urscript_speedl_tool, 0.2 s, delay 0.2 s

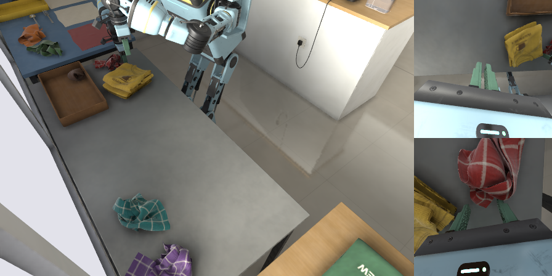R -488 921 1389, -1 100 1, -47 -1 88, 60. L -320 603 977, 0 100 0, -34 0 94, 8. Base. Camera 954, 0 76 65, 100 0 0

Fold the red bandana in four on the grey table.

speedl(in_tool([0.004, 0.002, 0.031, 0.03, -0.01, 0.02]), a=5) # right
rq_move(116) # right
speedl(in_tool([0.000, 0.000, 0.000, 0.00, 0.00, 0.00]), a=5) # left
rq_move(234) # left
set_base([0.000, 0.000, 0.00])
